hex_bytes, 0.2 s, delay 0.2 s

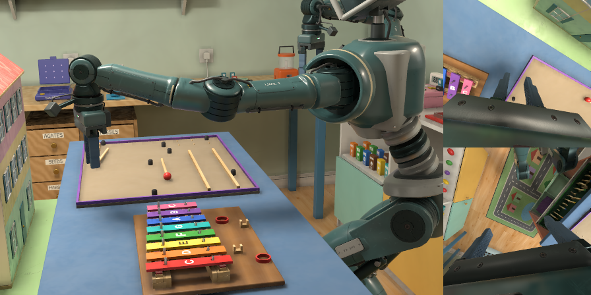R 295 276 1978, 0 100 0, -56 0 -83, 110. L -301 379 1294, 0 100 1, -44 -1 90, 31. Base. Camera 505, 0 26 96, 100 2 0

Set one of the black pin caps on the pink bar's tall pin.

800800800800800800000800800800800800800B809D66A4796
